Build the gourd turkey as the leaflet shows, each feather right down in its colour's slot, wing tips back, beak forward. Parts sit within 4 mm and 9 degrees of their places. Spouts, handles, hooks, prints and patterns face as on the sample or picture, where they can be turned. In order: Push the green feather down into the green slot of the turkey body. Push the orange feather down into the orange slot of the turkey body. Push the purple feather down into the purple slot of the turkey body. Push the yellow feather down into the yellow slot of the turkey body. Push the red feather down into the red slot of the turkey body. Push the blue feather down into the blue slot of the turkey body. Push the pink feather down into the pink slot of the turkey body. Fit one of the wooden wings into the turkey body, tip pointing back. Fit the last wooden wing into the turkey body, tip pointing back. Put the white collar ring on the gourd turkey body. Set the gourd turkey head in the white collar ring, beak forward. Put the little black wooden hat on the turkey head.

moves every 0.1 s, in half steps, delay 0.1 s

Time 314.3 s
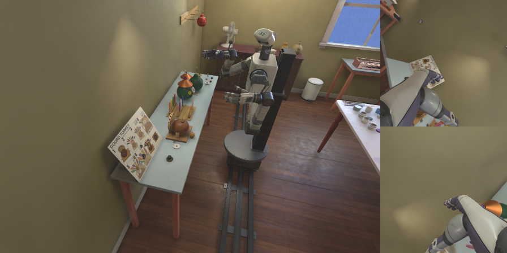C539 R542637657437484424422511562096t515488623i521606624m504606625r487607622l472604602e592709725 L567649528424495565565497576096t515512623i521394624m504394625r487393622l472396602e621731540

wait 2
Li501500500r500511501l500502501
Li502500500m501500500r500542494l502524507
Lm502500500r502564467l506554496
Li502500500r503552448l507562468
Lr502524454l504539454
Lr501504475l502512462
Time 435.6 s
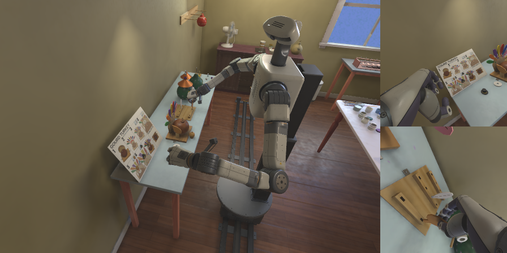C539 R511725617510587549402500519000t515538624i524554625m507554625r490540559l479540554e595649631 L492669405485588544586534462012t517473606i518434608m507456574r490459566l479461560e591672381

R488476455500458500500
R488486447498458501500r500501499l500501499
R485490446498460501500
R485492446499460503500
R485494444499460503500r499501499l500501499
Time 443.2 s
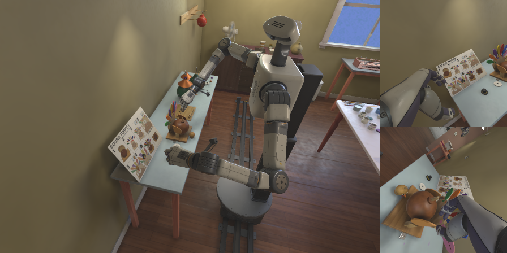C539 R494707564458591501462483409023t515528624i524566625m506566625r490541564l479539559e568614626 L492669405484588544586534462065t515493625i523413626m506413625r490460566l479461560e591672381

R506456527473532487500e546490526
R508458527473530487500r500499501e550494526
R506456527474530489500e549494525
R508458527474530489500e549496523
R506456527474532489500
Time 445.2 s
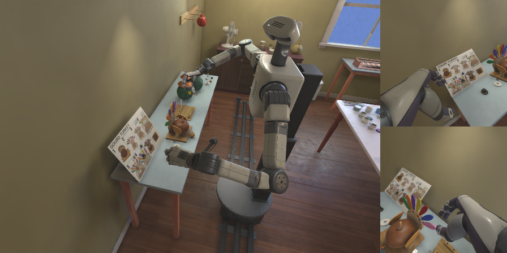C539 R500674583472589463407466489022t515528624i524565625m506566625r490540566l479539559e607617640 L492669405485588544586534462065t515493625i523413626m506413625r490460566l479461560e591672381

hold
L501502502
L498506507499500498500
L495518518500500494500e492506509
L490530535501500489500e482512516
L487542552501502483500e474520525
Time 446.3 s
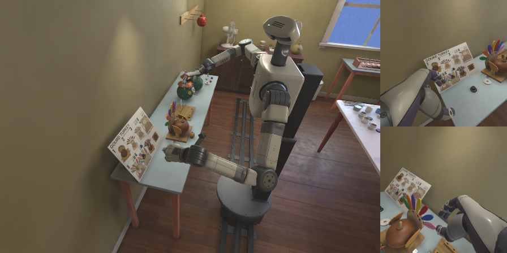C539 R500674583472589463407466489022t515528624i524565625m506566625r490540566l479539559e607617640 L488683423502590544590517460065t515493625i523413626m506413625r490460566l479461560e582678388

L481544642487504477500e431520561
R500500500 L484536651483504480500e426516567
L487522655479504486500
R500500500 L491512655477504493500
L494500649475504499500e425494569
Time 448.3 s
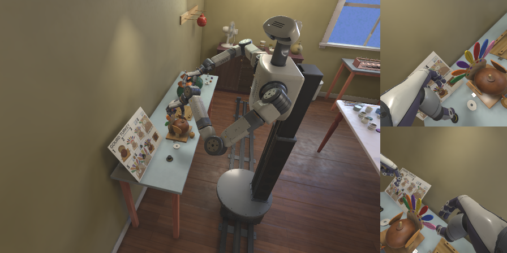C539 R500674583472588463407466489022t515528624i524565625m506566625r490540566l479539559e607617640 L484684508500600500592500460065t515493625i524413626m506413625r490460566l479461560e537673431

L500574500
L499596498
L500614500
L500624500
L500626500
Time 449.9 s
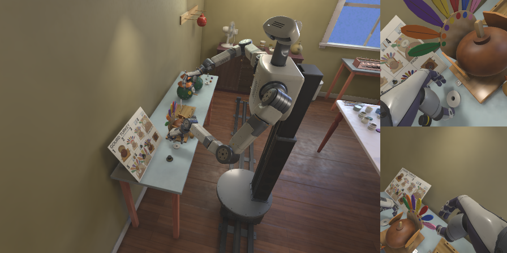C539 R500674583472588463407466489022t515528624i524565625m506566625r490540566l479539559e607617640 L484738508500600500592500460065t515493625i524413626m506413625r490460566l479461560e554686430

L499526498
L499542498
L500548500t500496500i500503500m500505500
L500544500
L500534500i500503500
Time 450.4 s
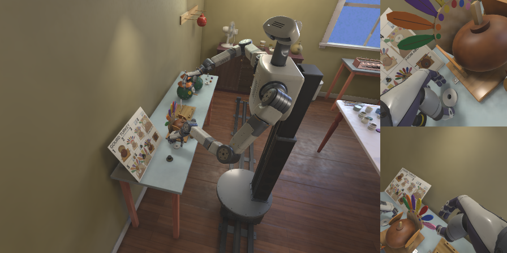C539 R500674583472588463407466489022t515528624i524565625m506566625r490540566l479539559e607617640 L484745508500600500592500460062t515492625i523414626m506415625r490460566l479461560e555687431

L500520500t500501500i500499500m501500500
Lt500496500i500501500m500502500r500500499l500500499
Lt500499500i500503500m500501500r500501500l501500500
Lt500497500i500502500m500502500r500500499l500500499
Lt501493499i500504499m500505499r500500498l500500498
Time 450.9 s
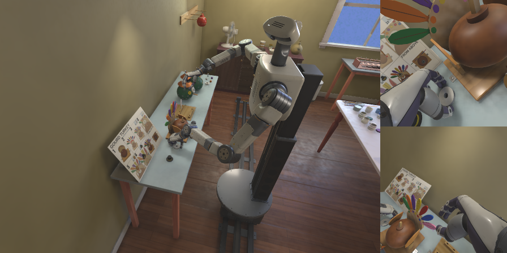C539 R500674583472588463407466489022t515528624i524565625m506566625r490540566l479539559e607617640 L484749508500600500592500460056t515488625i523417626m506418625r490460566l479461559e556688432

Lt501488499i500505500m500507499r500500497l500500497
Lt501489499i500506500m500507499r500500497
L500492500t500490499i500506500m500507500r500500497l501499497
L500478500t500492499i500507499m500508499r500500497
L498454501t500491499m500508499r500500497l501499498
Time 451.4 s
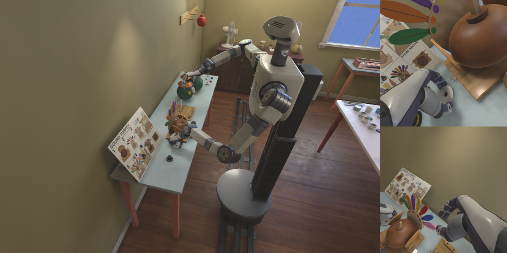C539 R500674583472588463407466489022t515528624i524565625m506566625r490540566l479539559e607617640 L484748508500600500592500460042t516480624i524422626m506423625r490460562l479460556e556688432

L497432499500502500500t500490498m500508498r500500497l500500498e483484480
L500410500500504500500t500489498l500500498
L500392500500506500500r500499497l500500498
L502382512500506500500l500499498
L505380524500508500500
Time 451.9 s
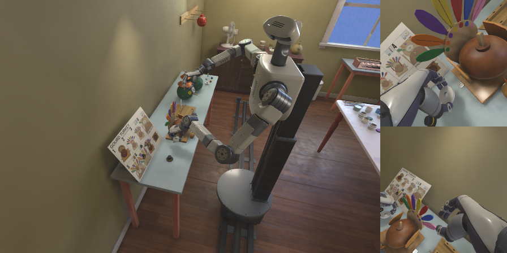C539 R500674583472588463407466489022t515528624i524565625m506566625r490540566l479539559e607617640 L484729508500600500591500458041t515481624i524424625m506425625r490460558l479460552e552685428

L513394548499510498500
L519410574499510498500r500499499l500499499
L526434597500512500500e464482572
L530454612500512500500e472484584
L531472614500512500500r499498500e479484588
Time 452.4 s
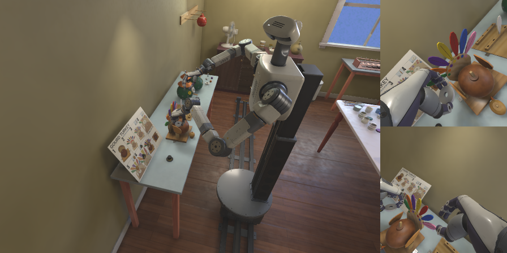C539 R500674583472588463407466489022t515528624i524565625m506566625r490540566l479539559e607617640 L487708520500600500587500452041t515481624i524424625m506425625r490458556l478458551e544680436

L530484610500510500500
L522498585500508500500
L515514554
L505520524
L502516508
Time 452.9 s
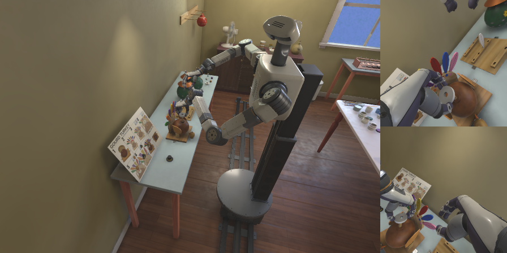C539 R500674583472588463407466489022t515528624i524565625m506566625r490540566l479539559e607617640 L493705543500600500583500445041t515481624i524424625m506425625r490457556l478458551e541678454

hold
hold
hold
L501506497496500501500
L501512497490500503500
L501518497
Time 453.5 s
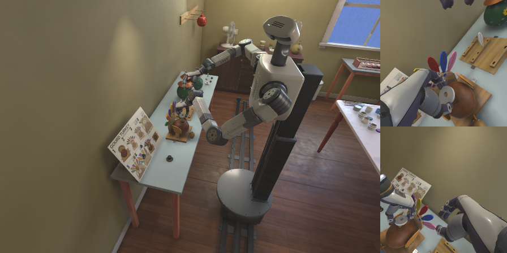C539 R500674583472588463407466489022t515528624i524565625m506566625r490540566l479539559e607617640 L493708544500600499584500445041t515481624i524424625m506425625r490457556l478458551e542678455

L500518500
L500520500498500501500
L500520500
L500524500
L500528500
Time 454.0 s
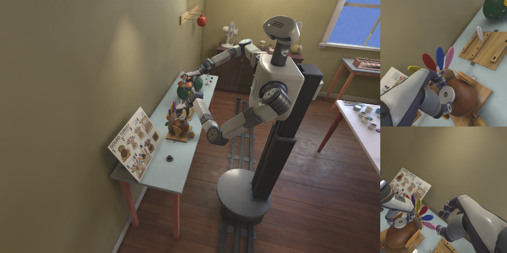C539 R500674583472588463407466489022t515528624i524565625m506566625r490540566l479539559e607617640 L493712543498600495583499445041t515481624i524424625m506425625r490457556l478458551e543678455

L500530500
L502526499
L500516500
hold
hold
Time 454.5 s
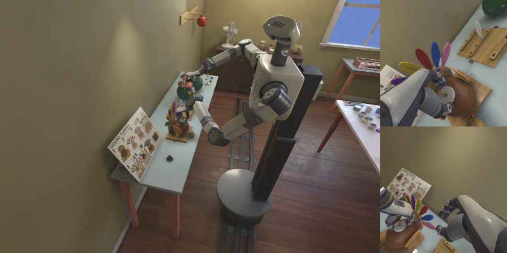C539 R500674583472588463407466489022t515528624i524565625m506566625r490540566l479539559e607617640 L493718543498600495583499445041t515481624i524424625m506425625r490457556l478458551e544680455

hold
Lt501491499i499503500m500506499
Lt500497500i500501500m500502500
Lt500501500i500499500m500499500
Lt500503500i500497500m500497500
Lt500505500i500495500m500495500
Lt500511500i500490500m500489500r500502503l500502503
Lt500509500i500493500m500492500r500501503l500501503
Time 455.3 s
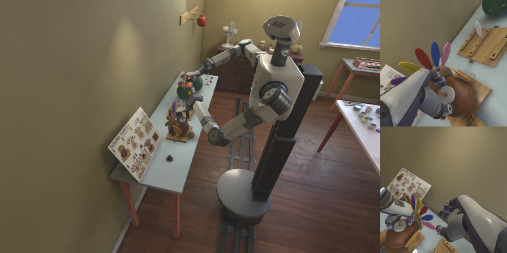C539 R500674583472588463407466489022t515528624i524565625m506566625r490540566l479539559e607617640 L493718543498600495583499445047t515484624i524422625m506422625r490457556l478458551e545680455

Lt500506500r500502506l501502506
Lt500501500r500501503l501501503
Lr500500502
L500498500r500500502l500500502
L500484500
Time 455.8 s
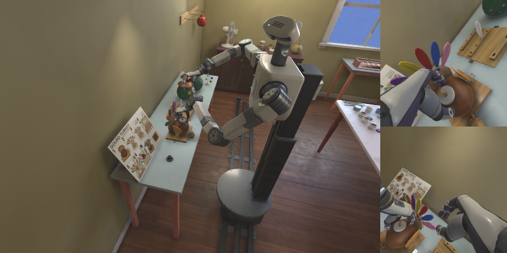C539 R500674583472588463407466489022t515528624i524565625m506566625r490540566l479539559e607617640 L493718543498600495583499445063t515492624i524415625m506414625r490459562l478460556e545680455

L500466500r500500502
L500444500500496500500r500500502l501500502
L500428500500488500500
L500410500502478499500e477476520
L500398500503468501500r500501501e462458520
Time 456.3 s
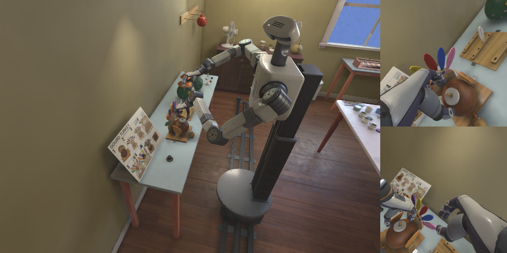C539 R500674583472588463407466489022t515528624i524565625m506566625r490540566l479539559e607617640 L493709543498600495585499447062t515492624i524415625m506414625r490459565l479460559e543678456

L494400495503462501500e453448519
L491410490502460499500e450442515
L486430481502460499500e457446511
L480444477500460500500e463450507
L474460470500460500500e476466505
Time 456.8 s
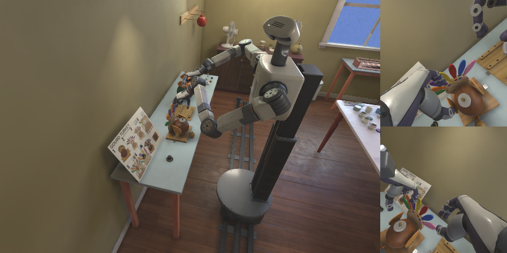C539 R500674583472588463407466489022t515528624i524565625m506566625r490540566l479539559e607617640 L492687542499600497597500474062t515492624i524415625m506414625r490460566l479460559e533667460

L469472468502460499500e487480506
L465484463502462499500
L464494459502462499500
L461504454500460500500
L461508454503460501500
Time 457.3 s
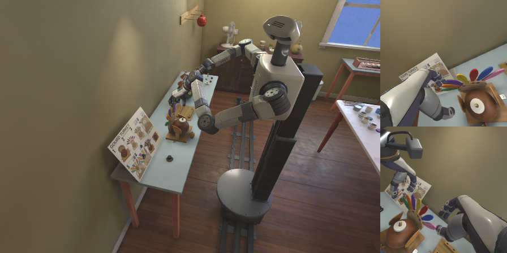C539 R500674583472588463407466489022t515528624i524565625m506566625r490540566l479539559e607617640 L485681534500600498600500506062t515492624i524415625m506414625r490460566l479460559e530662460

L459508454503460501500
L461508455503462501500
L467506462500468500500
L477506472500478500500
L487502485500488500500
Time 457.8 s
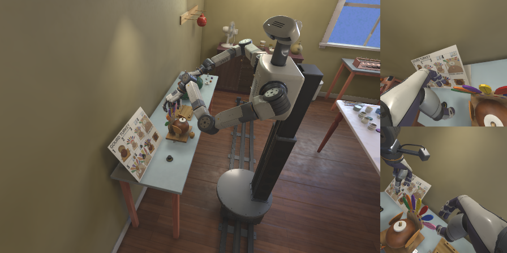C539 R500674583472588463407466489022t515528624i524565625m506566625r490540566l479539559e607617640 L476683523500600500593500537062t515492624i524415625m506414625r490460566l479460559e530662460

hold
hold
hold
hold
B499496504
B499488510
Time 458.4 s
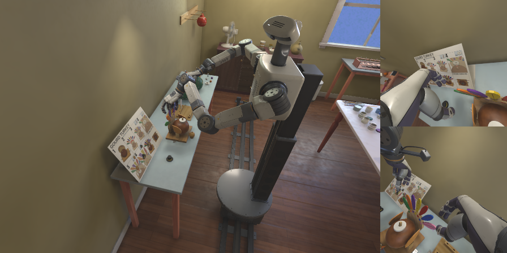C539 R500674583472588463407466489022t515528624i524565625m506566625r490540566l479539559e607617640 L474683521500600500591500542062t515492624i524415625m506414625r490460566l479460559e529662460

L501500502 B498477518
B497468526
B495459533
B493451539
B491444544
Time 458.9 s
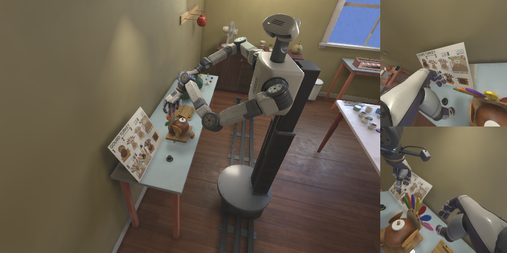C539 R497674587475589461408466481022t515528624i524565625m506566625r490540566l479539559e600617650 L476683523500600500587500549062t515492624i524415625m506414625r490460566l479460559e535662465

B489439549
B485434553
B482432555
B479430557
B476431557
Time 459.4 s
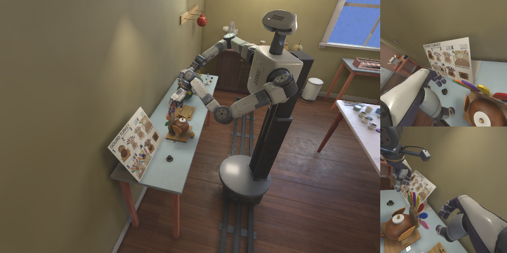C539 R493674594483589457413466465022t515528624i524565625m506566625r490540566l479539559e583617675 L484683528500600500577500564062t515492624i524415625m506414625r490460566l479460559e552662481

B473434556
B472437554
B471442551
B470446548
B472453543
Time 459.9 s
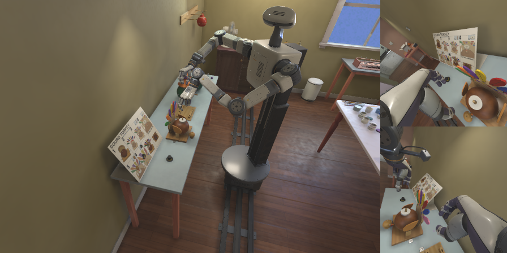C539 R495674601492588454421466449022t515528624i524565625m506566625r490540566l479539559e566617697 L499683534500600500563500578062t515492624i524415625m506414625r490460566l479460559e574662501

B475460537
B479468531
B483477523
B488485516
B494492509
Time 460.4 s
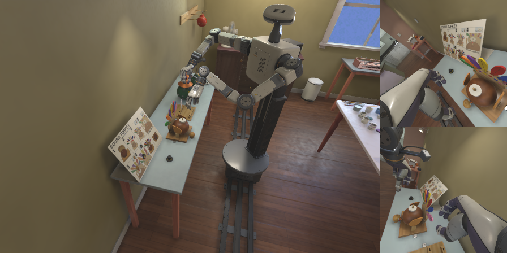C539 R498674604497588453428466440022t515528624i524565625m506566625r490540566l479539559e557617709 L510683538500600500553500585062t515492624i524415625m506414625r490460566l479460559e589662516

hold
hold
hold
hold
hold
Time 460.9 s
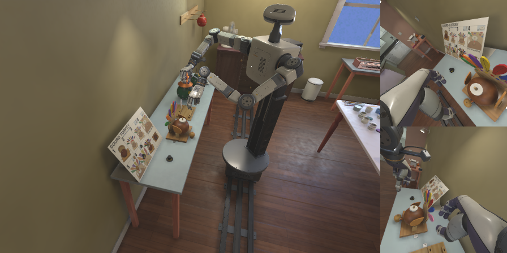C539 R498674603497589454428466439022t515528624i524565625m506566625r490540566l479539559e555617710 L510683537500600500553500585062t515492624i524415625m506414625r490460566l479460559e591662517

hold
hold
hold
hold
hold
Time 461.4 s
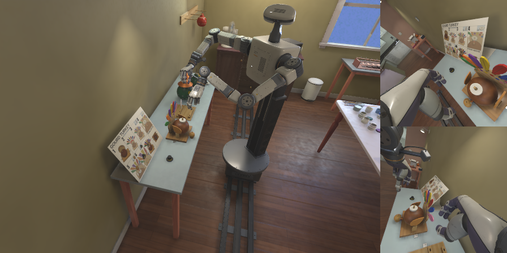C539 R498674604497588453428466439022t515528624i524565625m506566625r490540566l479539559e556617710 L511683537500600500553500585062t515492624i524415625m506414625r490460566l479460559e591662517

L500514500
L501532497
L500558494
L501576489500498500500
L501594489
L501602489
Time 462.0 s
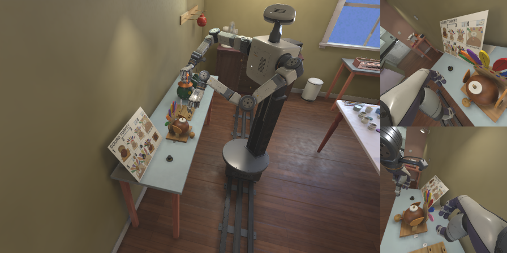C539 R498674604497588453428466439022t515528624i524565625m506566625r490540566l479539559e556617710 L511692537500600500552500585062t515492624i524415625m506414625r490460566l479460559e593666517

L501606489e526530502
L503606489500498500500e523526506
L503600489e519522507
L501588491
L501566496
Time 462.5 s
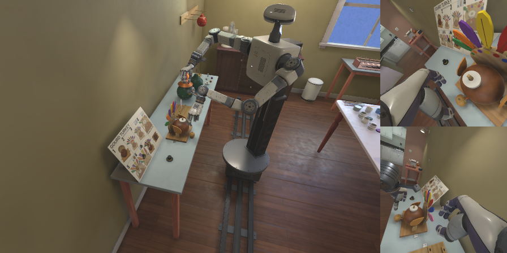C539 R498674604497588453428466439022t515528624i524565625m506566625r490540566l479539559e556617710 L511716534501600500551500586062t515492624i524415625m506414625r490460566l479460559e599673519

L499544498
L500524500
hold
hold
hold
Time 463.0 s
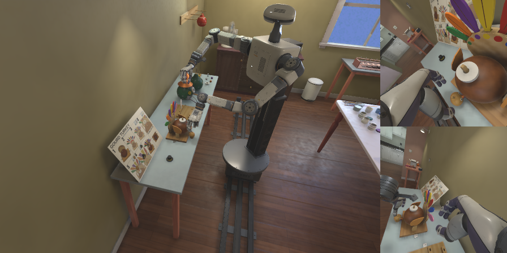C539 R498674604497588453428466439022t515528624i524565625m506566625r490540566l479539559e556617710 L511727533500600500551500586062t515492624i524415625m506414625r490460566l479460559e601675521

L500512500500498500500
L498526501
L498542501500496500500
L499550498e496498508
L500552500e492494502
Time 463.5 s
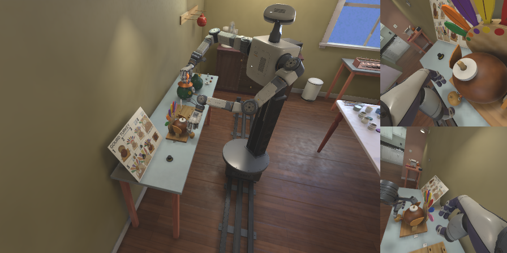C539 R498674604497588453428466439022t515528624i524565625m506566625r490540566l479539559e556617710 L511731533500600500550500587062t515492624i524415625m506414625r490460566l479460559e600676522

L499548498t500495500i500505500m500505500e489490497
L500542500e490492501
L500534500e492492502
L500520500t500496500i500502500
Lt500501500
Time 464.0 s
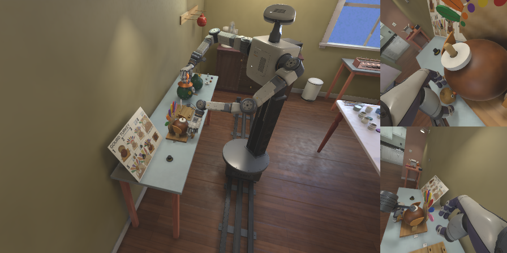C539 R498674604497588453428466439022t515528624i524565625m506566625r490540566l479539559e556617710 L511742533500600500549500587053t515488624i524419625m506419625r490460566l479460559e598674523

Lt500496500i500503500m500502500
Lt499500500i500500501m500501500
L500500500i500499500
R500494500
R500484500 Lt500501500
R500470500
R500458500
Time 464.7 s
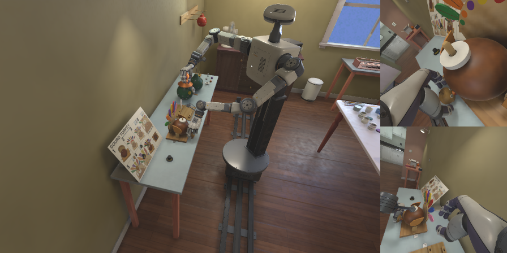C539 R498673604497588453428466439022t515528624i524565625m506566625r490540566l479539559e556617710 L511743533500600500549500587051t515486624i524420625m506420625r490460566l479460559e598674523

R498456501
R498464501
R498478501
hold
R500496500
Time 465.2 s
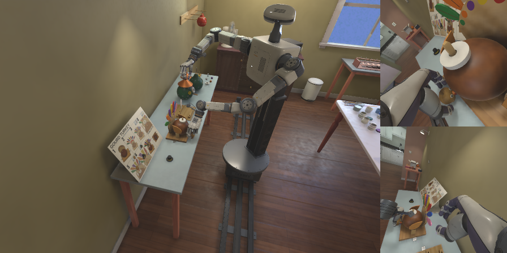C539 R498665604497588453428466439022t515528624i524565625m506566625r490540566l479539559e557615711 L511743533500600500549500587051t515486624i524419625m506420625r490460566l479460559e598674523

hold
hold
Lt500495500i500505500m500505500
hold
Lt500495500i500505500m500505500
Lt500496500i500505500m500505500
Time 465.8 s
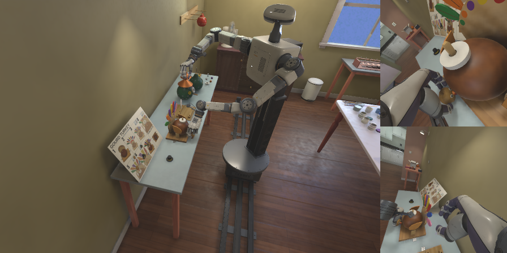C539 R498664604497588453428466439022t515528624i524565625m506566625r490540566l479539559e557615711 L511743533500600500549500587043t515483625i524424625m506424625r490460566l479460559e598674523

Lt500496500i500505500m500505500
Lt500496500i500505500m500505500
Lt500499500i500505500m500505500
Lt500501500i500505500m501500500
Lt500495499i500501500m500501499
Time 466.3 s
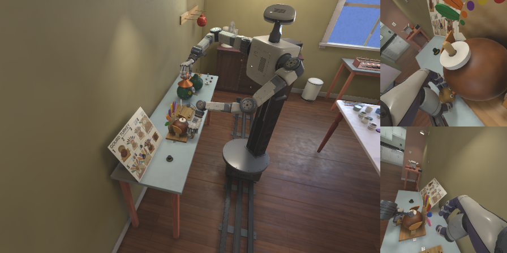C539 R498664604497588453428466439022t515528624i524565625m506566625r490540566l479539559e557615711 L511743533500600500549500587036t515481625i524430625m506430626r490460566l479460559e598674523

Lt501489498i499501499m500502499r500500498l500500499
Lt501485497i499503499m500505498r500500497l500500497
Lt501487498
L500490500i499506499m500507498r500500497
L500474500r500500497l501499498
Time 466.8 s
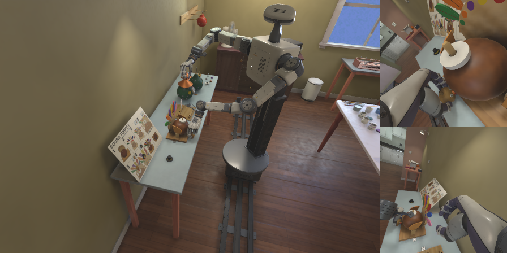C539 R498664604497588453428466439022t515528624i524565625m506566625r490540566l479539559e557615711 L511743533500600500549500587034t515478624i524429625m506429625r490460563l478460557e598674523

L500444500l501499498
L500416500r500500497l501499498
L500392500l500500498
L500382500r500499497l500500498e489472464
L498378501e484466467
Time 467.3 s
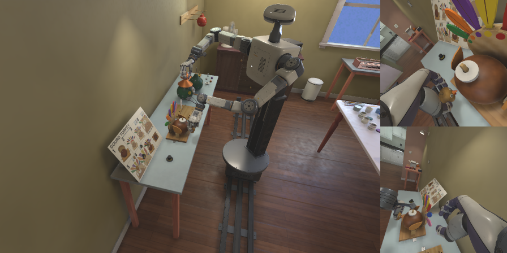C539 R498664604497588453428466439022t515528624i524565625m506566625r490540566l479539559e557615711 L511729533500600500549500587034t515478624i523430625m506430625r490460559l479459554e598672518

L500376500i500505499r500499498l500499498e481464472
L501374502500500500500e479464479
L500374500e476460482
L500378500r500499499e472456485
L500386500e472454490
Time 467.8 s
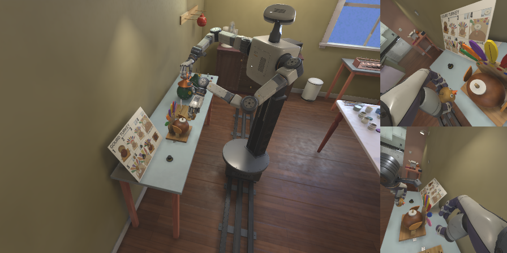C539 R498664604497588453428466439022t515528624i524565625m506566625r490540566l479539559e557615711 L511696533499600500549500587034t515478624i524430625m506430625r490459557l478458552e594664512

L501404502
L501426502
L500456500
hold
hold
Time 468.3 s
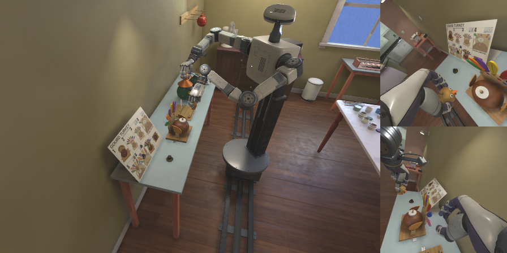C539 R498664604497588453428466439022t515528624i524565625m506566625r490540566l479539559e557615711 L511678533500600500549500587034t515478624i524430625m506430625r490458556l478458551e589656510

hold
hold
B500500499
B502503492
B506507479
B510513463
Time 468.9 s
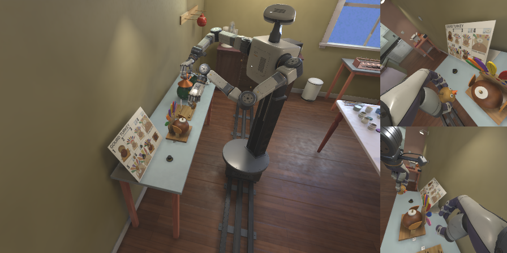C539 R498664605497588453428466440022t515528624i524565625m506566625r490540566l479539559e558615711 L511678534500600500550500587034t515478624i524430625m506430625r490458556l478458551e588655510

B513518449
B516522437
B517525430
B517528424
B516530423
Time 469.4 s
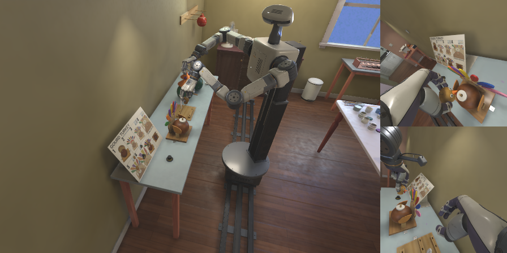C539 R499664623487588455417466456022t515528624i524565625m506566625r490540566l479539559e577615715 L496678552500600500567500574034t515478624i524430625m506430625r490458556l478458551e570655512

B513530425
B510527433
B508524441
B506519454
B503513467
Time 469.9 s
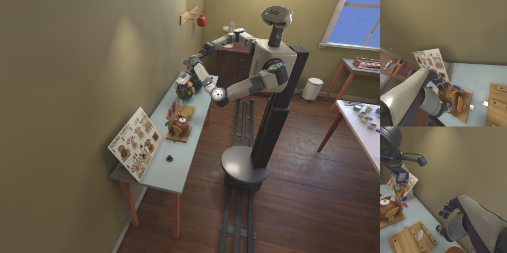C539 R509664643477588460409466478022t515528624i524565625m506566625r490540566l479539559e608615713 L489678574500600500583500556034t515478624i524430625m506430625r490458556l478458551e550655518

B501506483
hold
hold
hold
hold
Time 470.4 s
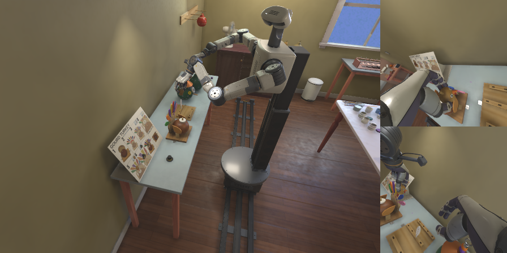C539 R512664646475588461408466482022t515528624i524565625m506566625r490540566l479539559e615615711 L489678578500600500585500552034t515478624i524430625m506430625r490458556l478458551e546655520

hold
hold
hold
L500484500e492484494
L500470500500504500500e483468486
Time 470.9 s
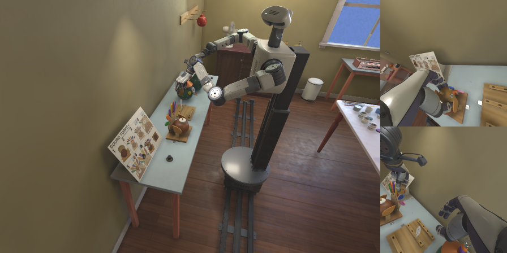C539 R511664646475588461408466482022t515528624i524565625m506566625r490540566l479539559e615615711 L489678578500600500585500552034t515478624i524430625m506430625r490458556l478458551e546655520

L499464498500516500500e479458471
L502474493500528500500e481462453
L502486487500538500500e484464436
L502500480500542500500e493474429
L503512476500544500500e503492428
